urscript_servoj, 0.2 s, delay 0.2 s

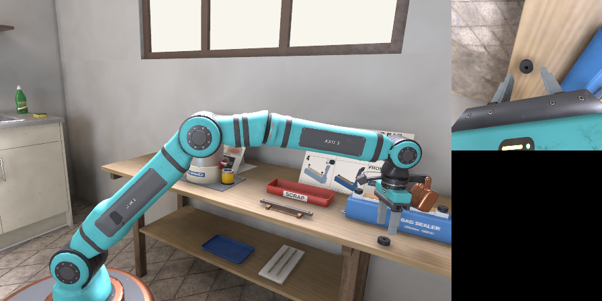R joints 41 38 59 0 82 -2, 782 -627 61, 0 0 -100, 63 78 0, 56. Base. Camera -78 -969 470, 59 77 -24, 80 -60 2
servoj([0.7166, 0.6668, 1.0368, 0.0038, 1.4359, -0.0401])
rq_move(126)
set_base([0.000, 0.000, 0.0000])

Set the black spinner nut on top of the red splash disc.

servoj([0.7167, 0.6722, 1.0825, 0.0039, 1.3850, -0.0404])
